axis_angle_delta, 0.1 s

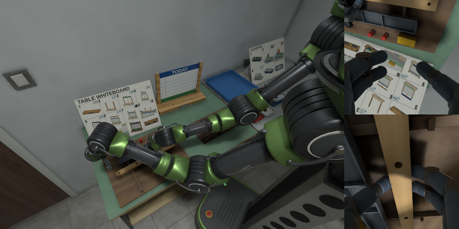R 549 239 36, 9 22 -97, -93 36 0, 21, tips 0 -20 145, 12 18 147, -12 19 147. L 635 402 204, 26 -41 -87, 38 88 -29, 37, tips 0 28 145, 12 -27 146, -12 -27 146. Base. Camera 183 557 874, 40 -55 -73, -80 -60 1

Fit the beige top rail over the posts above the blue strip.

right position: 0.0 0.1 0.1; gripper: 0.5; thumb: 0.0 1.6 -0.7; index: 0.0 -1.4 -0.5; middle: 0.0 -1.3 -0.5
left position: 0.0 0.0 0.0; thumb: 0.0 0.0 0.0; index: 0.0 0.0 0.0; middle: 0.0 0.0 0.0
base: 0.0 0.0 0.0
